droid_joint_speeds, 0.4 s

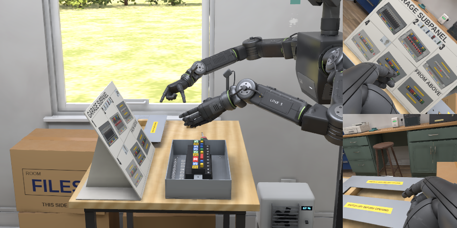R joints 76 66 -93 87 116 -20 25, 609 -279 108, 13 73 -67, 98 -18 0, 61, tips 13 -11 103, 13 89 104, 5 36 62, -9 34 56, -18 32 50. L joints 34 64 -35 121 45 -45 126, 560 203 201, 45 -84 -31, -76 -54 35, 81, tips 13 10 103, 19 -99 100, 3 -90 105, -11 -96 100, -25 -90 85. Torso joints 695. Base. Camera 704 1713 619, -4 -96 -27, -100 5 -1

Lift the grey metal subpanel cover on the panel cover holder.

[0.01, 0.01, -0.01, 0.01, -0.02, 0.01, 0.02, 0.25, 0.000, 0.000, 0.000, 0.000, 0.000, 0.000, 0.000, 0.000, 0.000, 0.000, 0.000, 0.000, 0.000, 0.000, 0.000, -0.01, 0.01, 0.00, 0.01, 0.00, 0.01, 0.00, 0.00, 0.000, 0.000, 0.000, 0.000, 0.000, 0.000, 0.000, 0.000, 0.000, 0.000, 0.000, 0.000, 0.000, 0.000, 0.000, 0.000, 0.007, -0.045, 0.017]
